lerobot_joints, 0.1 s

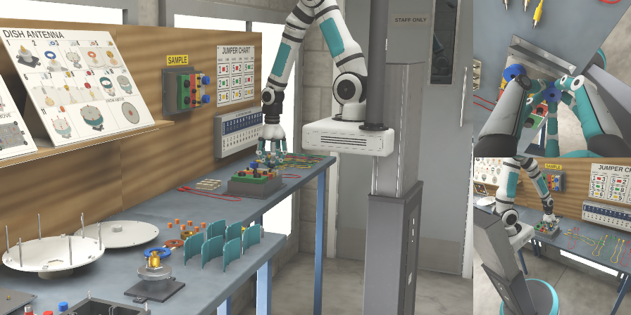R joints 10 19 140 1 21 -167, 391 -56 99, 0 0 -100, -92 40 0, 26, tips 0 -21 146, 20 -7 146, 13 17 146, -11 17 146, -20 -6 147. Torso joints 778. Base. Camera -515 1938 540, 46 -87 -19, -88 -47 0
{"j1.pos": 10.0, "j2.pos": 19.4, "j3.pos": 139.7, "j4.pos": 0.9, "j5.pos": 20.7, "j6.pos": -167.5, "grip.pos": 17, "thumb_x.pos": 0.0, "thumb_y.pos": -21.3, "thumb_z.pos": 145.9, "index_x.pos": 20.0, "index_y.pos": -6.5, "index_z.pos": 146.1, "middle_x.pos": 13.1, "middle_y.pos": 17.3, "middle_z.pos": 146.4, "ring_x.pos": -11.4, "ring_y.pos": 17.3, "ring_z.pos": 145.6, "little_x.pos": -19.7, "little_y.pos": -6.4, "little_z.pos": 146.5, "t1.pos": 777.7, "forward.pos": 0.0, "left.pos": 0.0, "turn_left.pos": 0.0}

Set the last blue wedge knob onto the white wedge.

{"j1.pos": 10.0, "j2.pos": 20.3, "j3.pos": 139.6, "j4.pos": 0.9, "j5.pos": 19.8, "j6.pos": -167.4, "grip.pos": 7, "thumb_x.pos": 0.0, "thumb_y.pos": -15.8, "thumb_z.pos": 143.3, "index_x.pos": 11.3, "index_y.pos": -3.7, "index_z.pos": 142.0, "middle_x.pos": 7.6, "middle_y.pos": 8.9, "middle_z.pos": 141.9, "ring_x.pos": -8.6, "ring_y.pos": 13.8, "ring_z.pos": 143.5, "little_x.pos": -10.0, "little_y.pos": -4.3, "little_z.pos": 141.8, "t1.pos": 777.7, "forward.pos": 0.1, "left.pos": 0.0, "turn_left.pos": 0.0}
